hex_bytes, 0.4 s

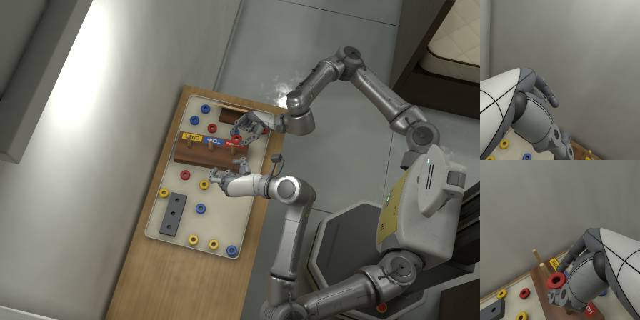R 30 1567 708, -67 59 -46, -56 0 83, 17, tips 15 27 134, 16 73 136, 7 48 68, -12 46 60. L -13 1328 515, -36 57 74, 90 0 44, 27, tips 15 -21 123, 16 -81 124, 7 -47 80, -11 -43 71. Camera 2517, 2 93 37, 100 -2 0

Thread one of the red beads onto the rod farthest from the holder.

76B7FB91C800800800F9D8008008008008008008008008008008008007FF7FE7FF800800800BD3800800800800800800800800800800800800
